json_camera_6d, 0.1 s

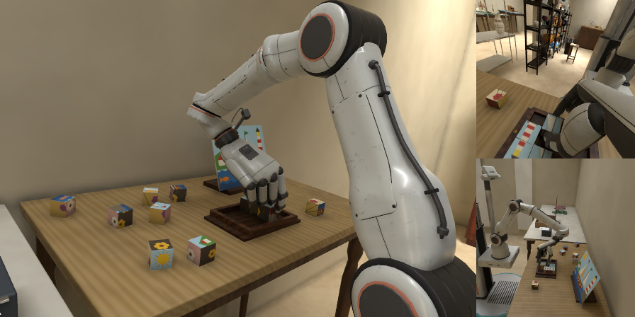R 79 121 863, 19 86 48, 69 23 -68, 18, tips 22 39 176, 22 94 178, 9 64 89, -15 61 79, -31 59 72. Base. Camera 349, 11 -97 -21
{"arm": {"position": [0.079, 0.121, 0.863], "rotation": [0.694, -0.461, 0.553, 0.695, 0.227, -0.682], "gripper": 0.018, "thumb": [0.022, 0.039, 0.176], "index": [0.022, 0.094, 0.178], "middle": [0.009, 0.064, 0.089], "ring": [-0.015, 0.061, 0.079], "little": [-0.031, 0.059, 0.072]}, "base": [0.000, 0.000, 0.000]}

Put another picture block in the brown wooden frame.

{"arm": {"position": [0.079, 0.126, 0.867], "rotation": [0.693, -0.460, 0.555, 0.696, 0.230, -0.680], "gripper": 0.003, "thumb": [0.024, 0.057, 0.171], "index": [0.024, 0.076, 0.173], "middle": [0.009, 0.063, 0.090], "ring": [-0.014, 0.060, 0.079], "little": [-0.030, 0.059, 0.073]}, "base": [0.000, 0.000, 0.000]}
